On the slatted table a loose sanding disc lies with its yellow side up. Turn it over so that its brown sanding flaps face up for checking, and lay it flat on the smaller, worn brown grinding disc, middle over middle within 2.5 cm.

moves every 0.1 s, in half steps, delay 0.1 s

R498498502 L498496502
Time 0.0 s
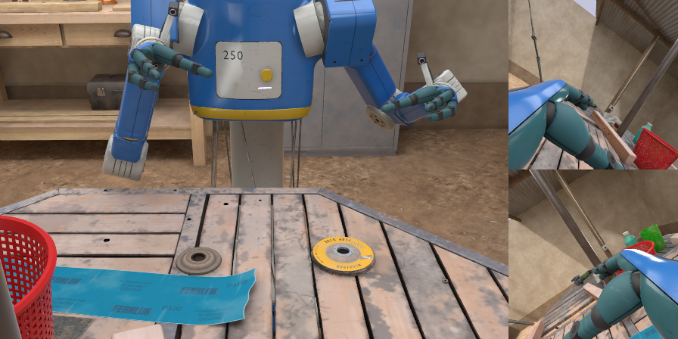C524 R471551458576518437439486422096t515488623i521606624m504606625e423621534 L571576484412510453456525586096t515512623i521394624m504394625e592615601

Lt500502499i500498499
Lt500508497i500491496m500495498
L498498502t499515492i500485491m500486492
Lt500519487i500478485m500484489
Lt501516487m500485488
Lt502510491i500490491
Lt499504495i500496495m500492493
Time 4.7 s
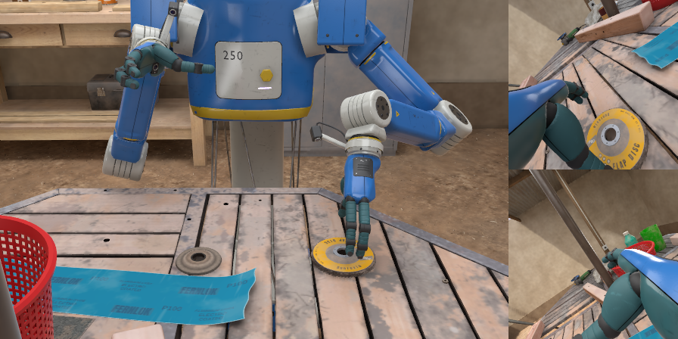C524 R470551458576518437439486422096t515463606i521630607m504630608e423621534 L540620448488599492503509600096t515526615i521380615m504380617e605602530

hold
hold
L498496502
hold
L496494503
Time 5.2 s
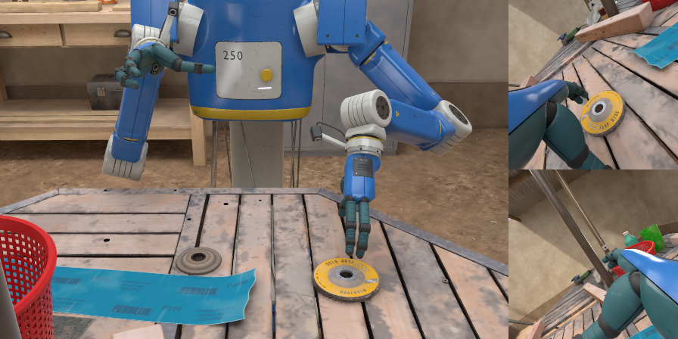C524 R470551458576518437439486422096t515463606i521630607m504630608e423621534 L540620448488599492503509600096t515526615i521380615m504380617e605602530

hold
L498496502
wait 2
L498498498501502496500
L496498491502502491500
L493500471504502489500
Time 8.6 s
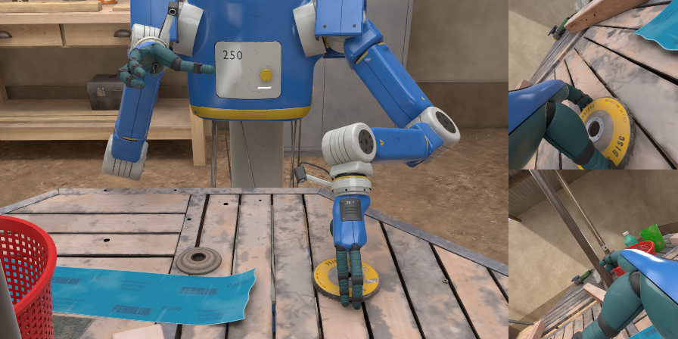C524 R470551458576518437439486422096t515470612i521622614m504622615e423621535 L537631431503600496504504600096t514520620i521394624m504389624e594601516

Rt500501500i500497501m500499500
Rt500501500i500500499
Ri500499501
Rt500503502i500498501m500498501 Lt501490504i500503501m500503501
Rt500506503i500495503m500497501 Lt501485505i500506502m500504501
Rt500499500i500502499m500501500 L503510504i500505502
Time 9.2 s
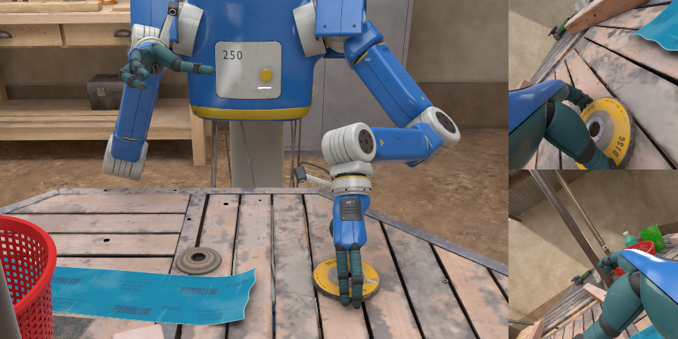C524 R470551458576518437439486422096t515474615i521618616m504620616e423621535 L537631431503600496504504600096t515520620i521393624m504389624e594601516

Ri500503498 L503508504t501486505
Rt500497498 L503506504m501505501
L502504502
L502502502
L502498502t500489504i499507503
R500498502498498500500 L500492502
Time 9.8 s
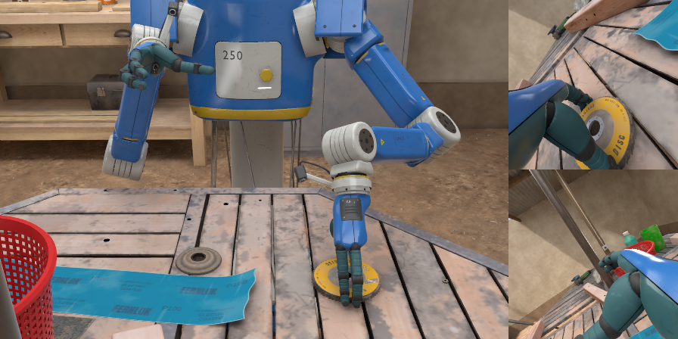C524 R470551458576518437439486422096t515473614i521620614m504621616e423621534 L537630431504600497504503600096t515518621i522392623m504391624e594601515

R498500502496498501500 L500486502
R499504504494494503500 L499474504503500504500
R497506507493492503500 L497462505507498513500
R496510509489490504500 L495454505510496522500
R496514511483486505500 L495452507516496532500t500488504i500508503m499502500
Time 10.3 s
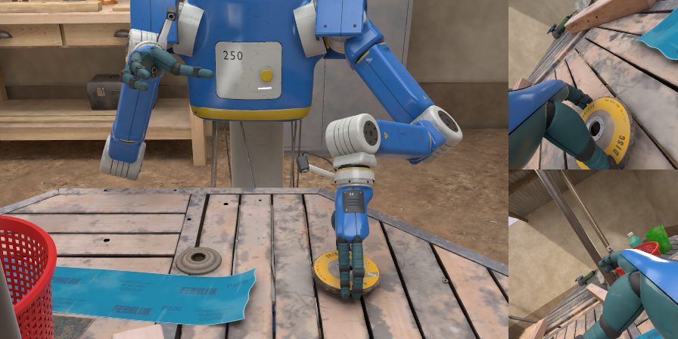C524 R470552458579517440443481420096t515473614i521620614m504621616e419622539 L536625431496600501503499600096t515518621i521393624m504392625e594600514

R496518511481482508500 L493450507519496535500t500487504i500509503
R496518511479482508500 L492450510519494537500t500486504i500510503
R498518511479482508500 L486450511519494537500t500485504m500503500
R498518511477482508500 L484452513519494537500t500484505i499512504m500504501
R500518508477480506500 L483452515519494537500
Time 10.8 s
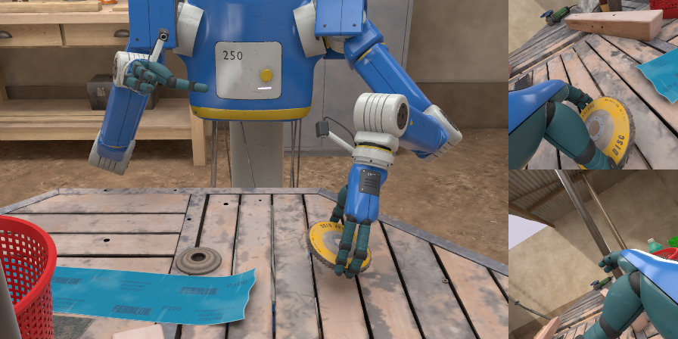C524 R470557461586513450457463417096t515473614i521620614m504622616e408623551 L533613434466593516501484599096t515517621i521392624m504392624e593599513

R500516508477480506500 L483452515517494537500t501482505i499514504m500505501
R501516508479480506500 L481452518517494537500
R501514508479482506500 L479452518520494539500t501480506
R503514506479482506500 L475454521520494539500
R503514506477482506500 L475456521519494537500
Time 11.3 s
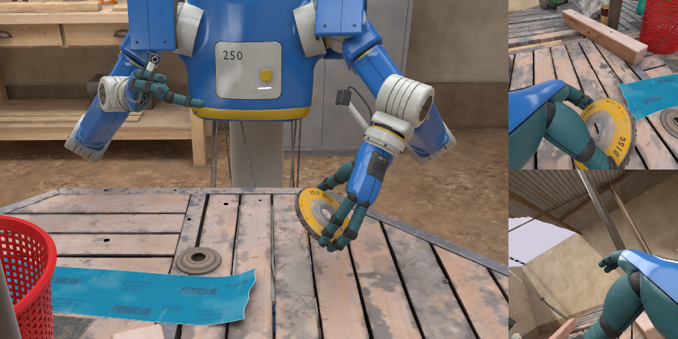C524 R471561463591510461471448420096t515473614i521620614m504622616e396617556 L528603438441576525503471596096t514518621i521394624m504393625e591601513

R507514503477480506500 L474456523519496537500
R509514502476480504500 L472456524519496537500
R511512502476482504500 L470458524519494537500
R513514502478482504500 L470460524519494537500
R516512499478480504500 L470460524520494539500
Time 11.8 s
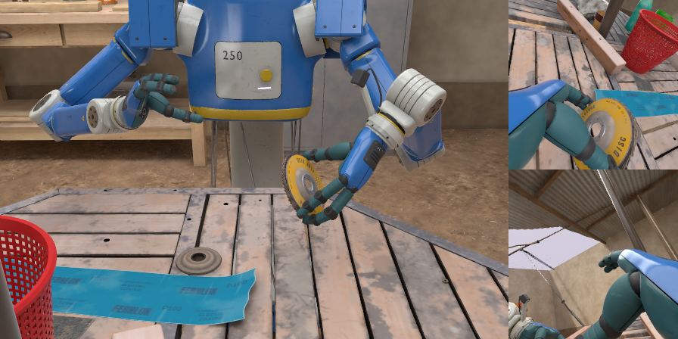C524 R473565463596508475487431429096t515473614i521620614m504622616e377597552 L519591444418547533511456589096t514518621i521394624m504393625e585607515

R520512496478480502500 L470462526520494539500
R526512495478480500500 L470464526519494537500
R533514492480480500500 L468466526519494537500
R546514487481478497500 L468468526520496539500
R561516480487478494500 L468470526518496539500
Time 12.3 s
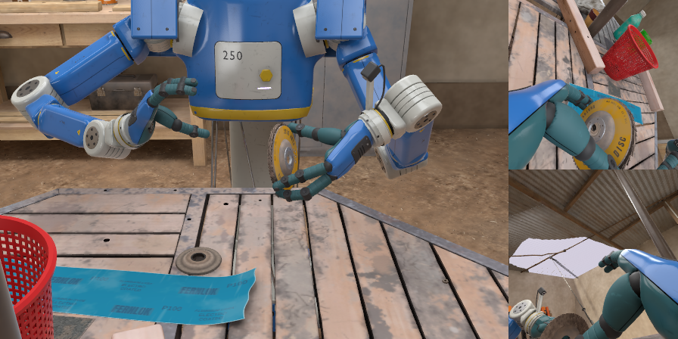C524 R480569462599505490498419441096t515473614i521620614m504622616e377588538 L511582450407514533522448582096t514518621i521394624m504393625e578614519

R575518478492480489500 L470472524517494537500
R581518475500484490500 L472476524516494534500
R579516477504490491500 L477480521515496528500
R571512479 L485486515510498521500
R558510485 L491490508506498511500
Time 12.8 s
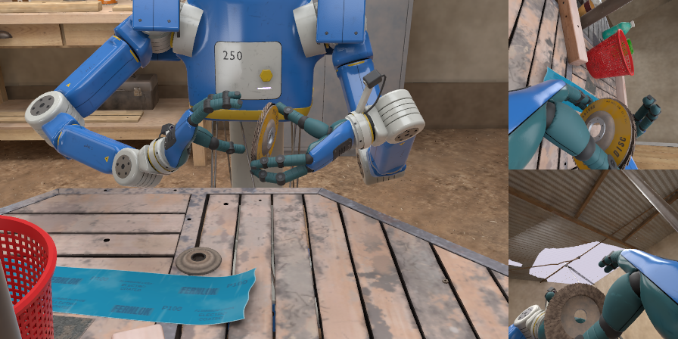C524 R496573457600497502499418442096t515473614i521620614m504622616e389593525 L505576454406487530532444577096t514518621i521394624m504393625e570620524

R543506490
R528504495 L499496504500500502500
R516500497
R506500499
hold
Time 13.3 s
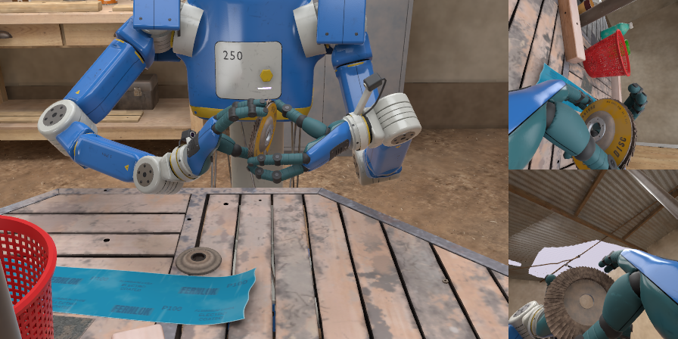C524 R504574454600497501499419442096t515473614i521620614m504622616e397596521 L505576454406483529534444576096t514518621i521395624m504393625e569621526

R500498502 Lt502480506
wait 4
R499494504t501500500
hold
hold
hold
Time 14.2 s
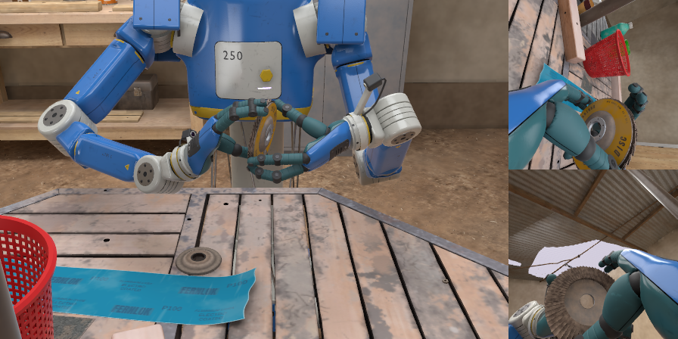C524 R504574454600497501499419442096t515473614i521620614m504622616e397596521 L505576454406483529534444576096t515518621i521395624m504393625e569621526

R501498504499502496500i500497503m500495504
R501500506497506493500
R501502508496508491500i500496503m500495504
R501502506497508493500t500501501i500498501m500499500
R501500504497506494500t500505503i500497501m500498500 Lt499480505i500513503
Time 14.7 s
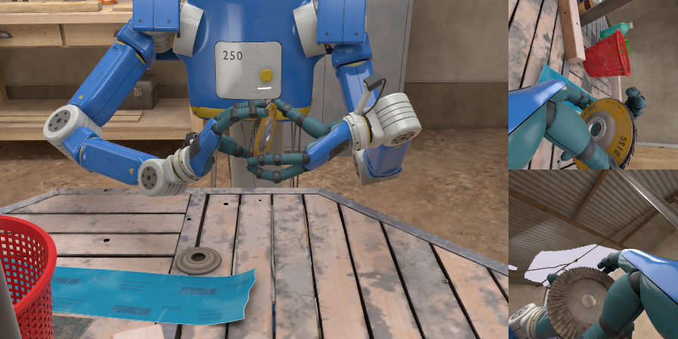C524 R505575455600493498493418443096t515473614i521617617m504616620e399600523 L505576455406483529534444576096t515518621i521395624m504393625e569621526

Rt500509504i500494502m500497500
Rt500504502i500497502m500498501
Ri500501500m500500501
Rt500505502i500499500m500499500
Rt500511504i500495501m500497500
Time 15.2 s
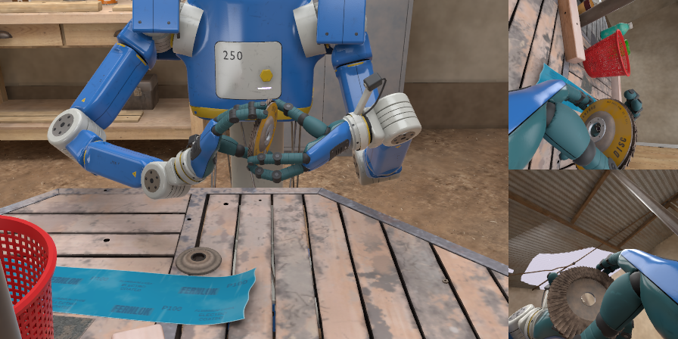C524 R505575455600491496490417444096t515478617i521614619m504615620e400602524 L505576454406483529534444576096t514519620i522395625m504394625e569621526

Rt500507503i500496501m500498500 Lt501479506i499511503
Rt500507503i500497502m500498501
Rt500507502i500498501
Rt500510503i500496502m500497501
Ri500494502m500496502
hold
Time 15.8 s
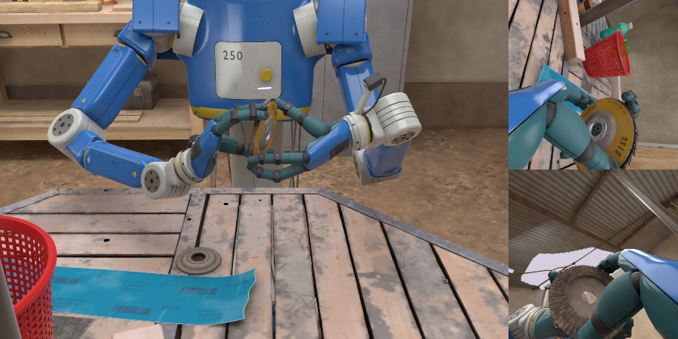C524 R505575455600491496491417444096t516484620i521610620m504611621e400602524 L505575454406483529534444576096t516519621i522395625m504394625e569621526

hold
Rt499507502i500493503
hold
Lt497479505m500502500
hold
Lt497484504i499508502
Lt499495502i500503501m500501500
Lt500502499i500499500m500499500
Lt500505498i500497499m500497500
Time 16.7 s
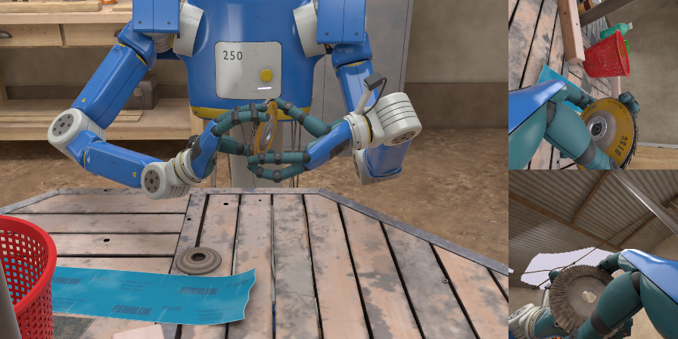C524 R504575455600491496491418444096t516485621i521611621m504608623e400602524 L505575454406483529534444576096t517519621i523395624m504394624e569621526

Lt500504497i499494497m500494498
Rt499505501i500490503 Lt499508494i498485492m500486492
Lt498507494i499486491m500489493
Lt497502497i499489492
Lt499498500i500494495m500498498
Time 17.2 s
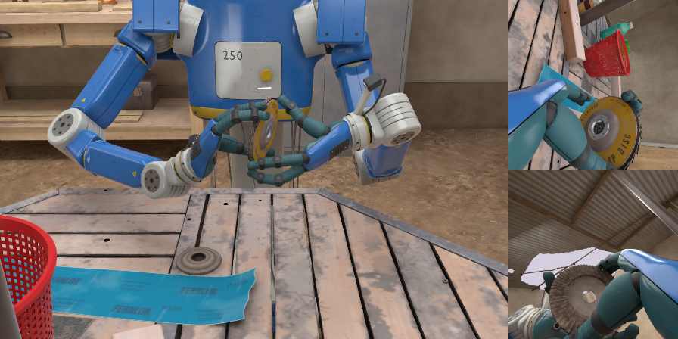C524 R505575455600491496490417444096t515486621i522612620m504608623e400602524 L505576455406483529534444576096t516529614i522382618m504381618e569621526

Li500499498
hold
hold
R499496504t500504500i499489503m500499500 L502498502
R487496508 L510498498
R476496511503500504500 L519500494
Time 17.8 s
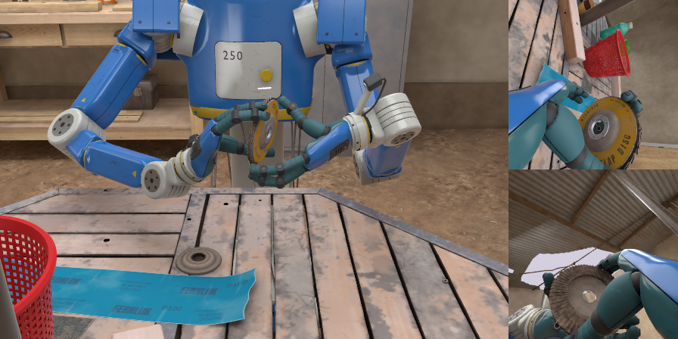C524 R504575455600491496491417444096t515486621i521611620m504608623e400602524 L505576454406483529534444576096t515527614i522380615m504380617e569621526

R459498512510504510500 L540502486
R452500513516508519500 L559506481
R451510509521512527500t501504501i499491503 L573506476
R458520502524512530500 L571506479
R466530492524514530500 L556502485
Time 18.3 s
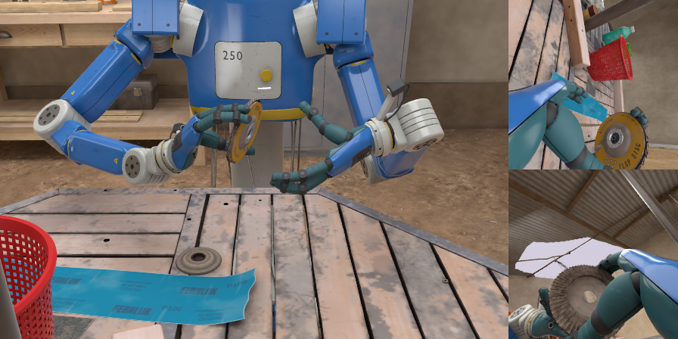C524 R496576457600503491497422437096t515485620i521611620m504607623e390598530 L515577451406483529534444576096t515527614i522380615m504380617e573619525

R471536487524514530500 L539500491
R475540484524514532500 L518498497
R476542482524512532500 L506498501
R478542482524512532500
R478542482524512532500
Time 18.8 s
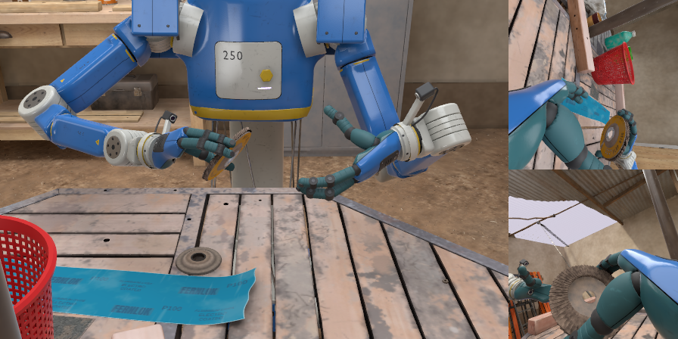C524 R488587453594531484507438422096t516485620i520611620m504607623e381591535 L524578448406483529534444576096t515527614i522380615m504380616e577618524

R479542484524512532500
R479542484524512532500
R479542486524512532500
R479542488525514534500
R480542490525512534500
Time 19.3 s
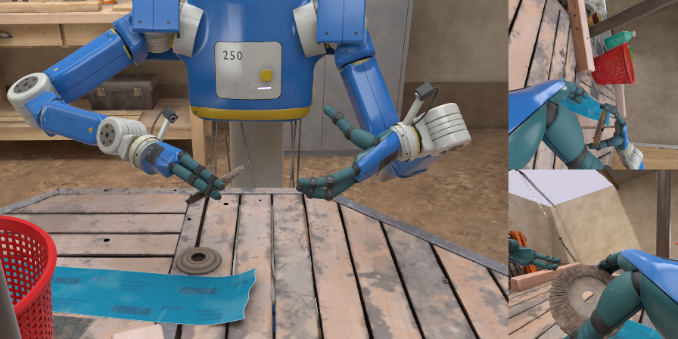C524 R483599449581557484512457410096t516485620i520611620m504607623e378583532 L524578448406483529534444576096t515527614i522380615m504380616e577618524

R480540492525512534500
R480540492523512534500
R482542493522512532500
R485544495524510532500e517472462
R487548494524510532500
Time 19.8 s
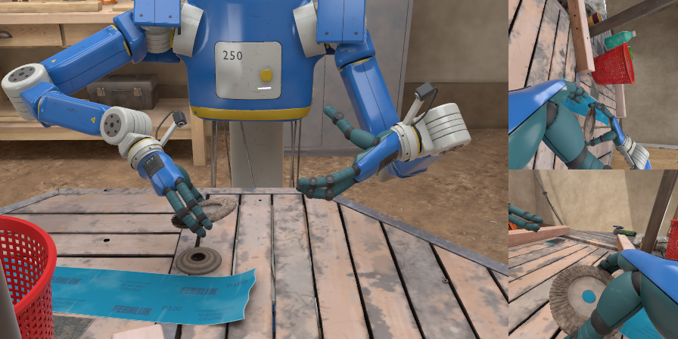C524 R477610446561579491511480403096t516485620i520611620m504607623e379577526 L524578448406483529534444576096t515527614i522380615m504380616e577618524

R489554496522508530500t499503501i500490503
R491560498519508525500
R494554499t499505501i500489504
R496544501
R498528502500500502500
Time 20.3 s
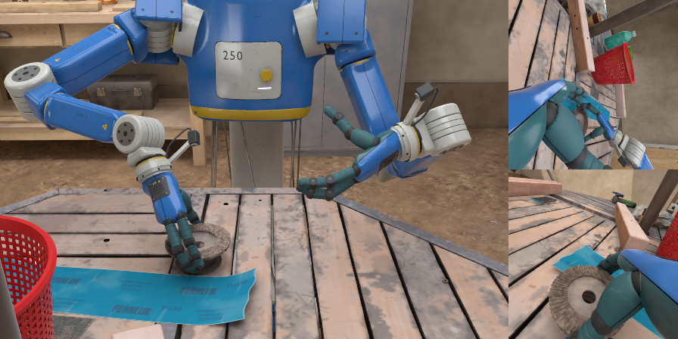C524 R474624445542591502507499400096t515484620i521610621m504607623e384575519 L524578448406483529534444576096t515527614i522380615m504380616e577618524

R500514502
hold
hold
Rt500510503i500492503m500499501
hold
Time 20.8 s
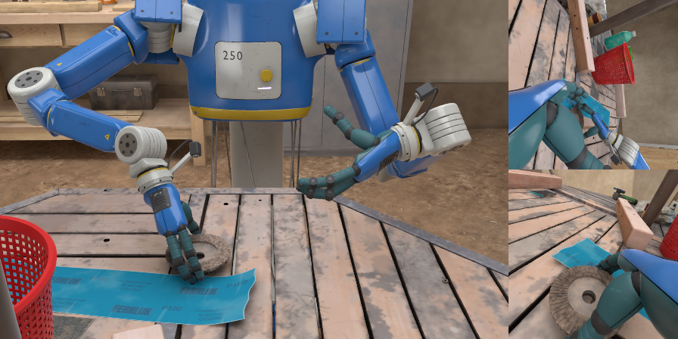C524 R474629445542591502507499400096t515485620i521611621m504607623e385578520 L524578448406483529534444576096t515527614i522380615m504380616e577618524

hold
Rt500507502i500492503m500499500
Rt500499500i500498500m500505498
Rt505490496i500505497m500508496
Rt502488494i500507495m500511494
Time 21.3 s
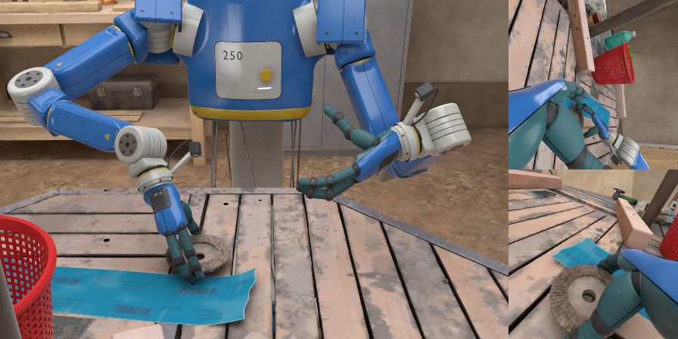C524 R474629445542591502507499400096t515486621i522613620m504609623e385578520 L524578448406483529534444576096t515527614i522380615m504380616e577618524

Rt504488493i500507495
R500498502t498495496i500503497m500505497
Rt497499499i500501500
hold
hold
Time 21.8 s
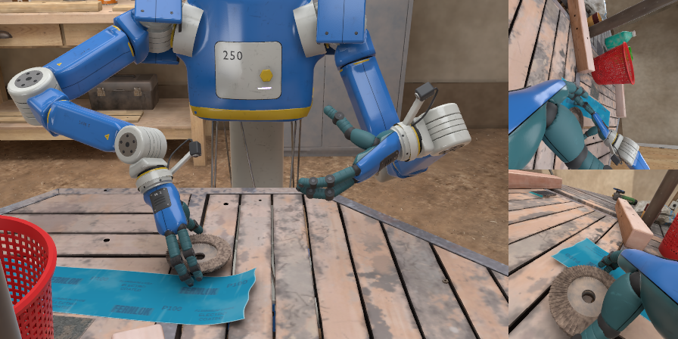C524 R474629445542591502507499400096t517473614i522620615m504620617e385578520 L524578448406483529534444576096t515527614i522380615m504380616e577618524

hold
R498492502
R498480502
R494458503
R489434508
R480414514e476446504
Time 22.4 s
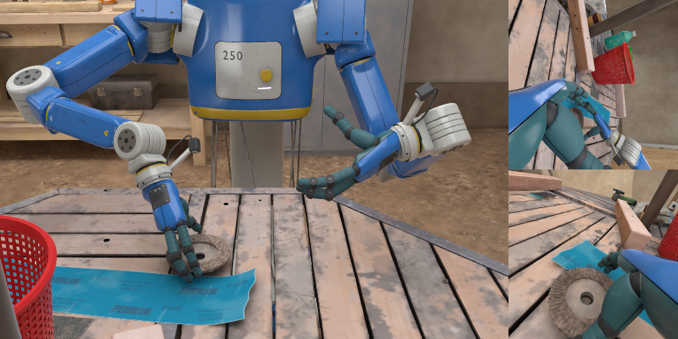C524 R473626446542591502507499400096t515473615i522620616m504620617e384576520 L524578448406483529534444576096t515527614i522380615m504380616e577618524

R470400524e466432514
R461402532
R456414539
R460434536
R471458528
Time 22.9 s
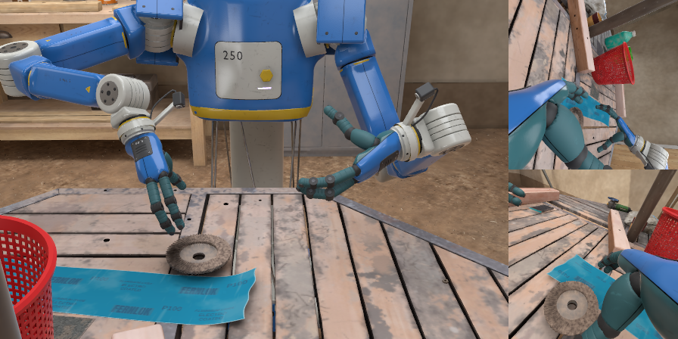C524 R466605451542591501507499400096t515473615i522620616m504621616e376562525 L524578448406483529534444576096t515527614i522380615m504380616e577618524

R483476517
hold
hold
hold
hold
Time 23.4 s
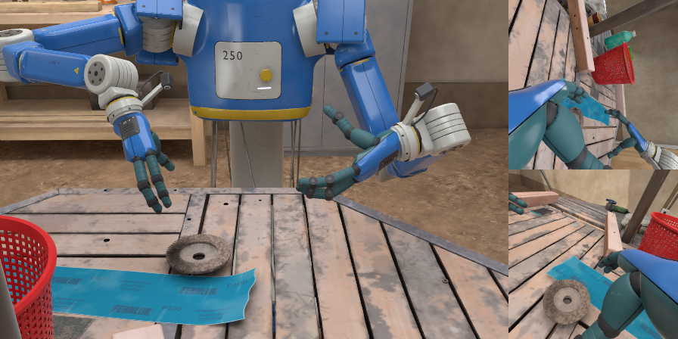C524 R462599455542591502507499400096t515473615i522620616m504621616e373557529 L524578448406483529534444576096t515527614i522380615m504380616e577618524

hold
hold
hold
hold
hold
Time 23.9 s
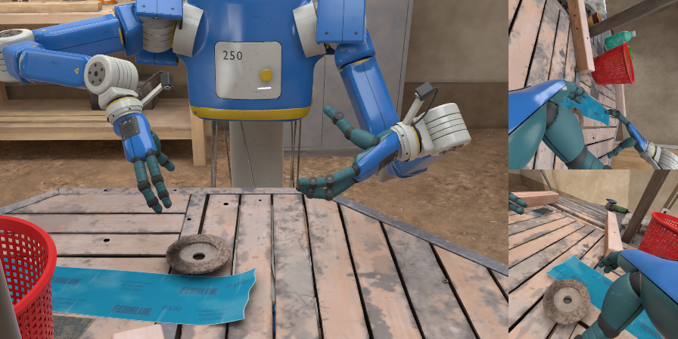C524 R462599455542591502507499400096t515473615i522620616m504621616e373558529 L523578448406483529534444576096t515527614i522380615m504380616e577618524

hold
hold
hold
hold
hold
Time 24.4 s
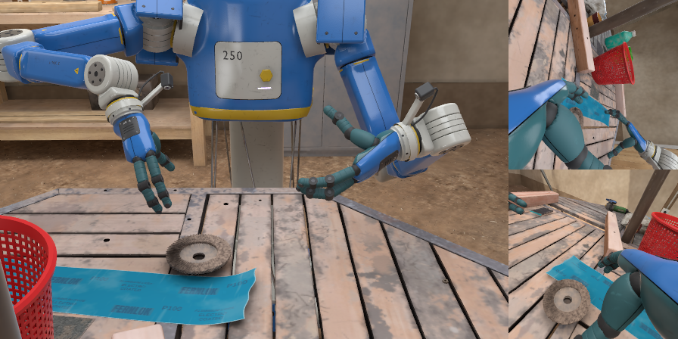C524 R462599455542591502507499400096t515473615i522620616m504621616e373558529 L523578448406483529534444576096t515527614i522380615m504380616e577618524

done
